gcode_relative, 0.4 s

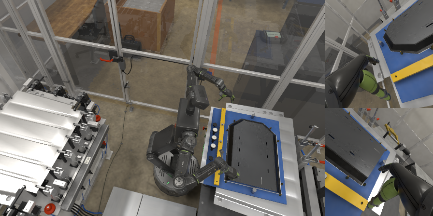R 347 -355 328, -1 -1 -100, 100 0 -1, 96, tips 15 -12 123, 24 105 124, 6 106 125, -10 40 66, -21 39 60. L 346 359 328, 0 1 -100, -100 0 0, 96, tips 15 12 123, 24 -104 125, 6 -106 125, -10 -40 66, -21 -39 60. Base. Camera -63 -1051 1865, -8 62 -78, 99 16 3

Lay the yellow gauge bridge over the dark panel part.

T1 G91 G1 X0.0 Y2.2 Z0.7 A-0.1 B-0.1 C0.0 S96.0
T2 G91 G1 X0.0 Y2.2 Z-0.8 A-0.1 B-0.2 C0.0 S96.0
M100 (base) -25.4 12.8 -5.3
